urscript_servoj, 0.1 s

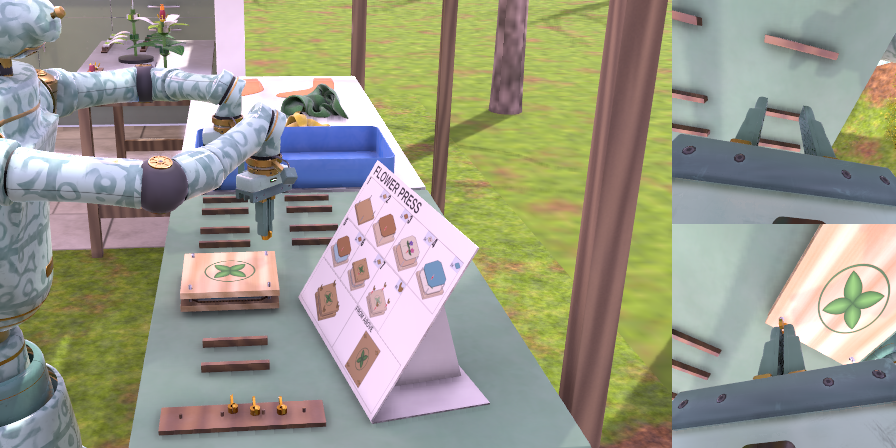R joints 95 7 -77 67 120 -122 -35, 586 -24 99, 0 0 -100, -70 -72 0, 3. L joints 95 53 -79 105 126 -118 2, 512 265 102, 0 0 -100, -100 -1 0, 39. Torso joints 229. Base. Camera 562 -1607 735, 10 93 -37, 100 -10 2
servoj([1.6659, 0.1257, -1.3382, 1.1771, 2.1000, -2.1318, -0.6121]) # right
rq_move(248) # right
servoj([1.6543, 0.9206, -1.3705, 1.8357, 2.2041, -2.0587, 0.0359]) # left
rq_move(164) # left
set_torso([0.229])
set_base([0.000, 0.000, 0.0000])

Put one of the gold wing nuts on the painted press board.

servoj([1.6607, 0.1292, -1.3307, 1.1791, 2.0894, -2.1225, -0.6225]) # right
rq_move(255) # right
servoj([1.6538, 0.9211, -1.3699, 1.8357, 2.2041, -2.0580, 0.0350]) # left
